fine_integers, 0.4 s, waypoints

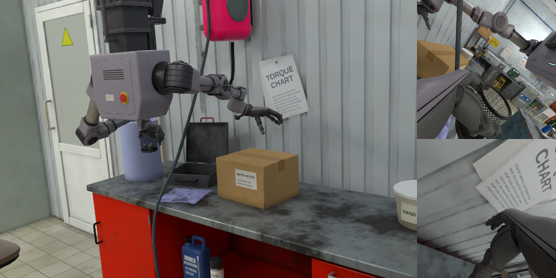R 761 -164 303, 7 -60 -79, 90 -31 32, 96, tips 15 -12 123, 26 105 124, 5 106 125, -16 106 122, -40 102 103. L 256 219 325, -88 -39 -28, -41 91 0, 75, tips 15 -3 125, 25 -96 127, 5 -91 125, -15 -91 122, -37 -92 108. Base. Camera -1115 -1326 680, 75 64 -19, 64 -77 -7
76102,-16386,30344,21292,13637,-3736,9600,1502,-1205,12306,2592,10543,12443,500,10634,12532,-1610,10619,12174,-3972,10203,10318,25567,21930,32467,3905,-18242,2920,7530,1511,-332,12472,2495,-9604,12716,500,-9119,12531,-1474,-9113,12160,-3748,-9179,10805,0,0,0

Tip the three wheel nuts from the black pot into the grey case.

75962,-16526,30217,21287,13652,-3730,9600,1499,-1201,12307,2591,10539,12445,500,10631,12533,-1610,10615,12175,-3972,10200,10320,25398,21806,32438,3887,-18222,2917,6027,1731,-2453,12386,2594,-9398,12717,500,-8252,12434,-1575,-8835,12225,-3778,-9188,10800,162,31,39
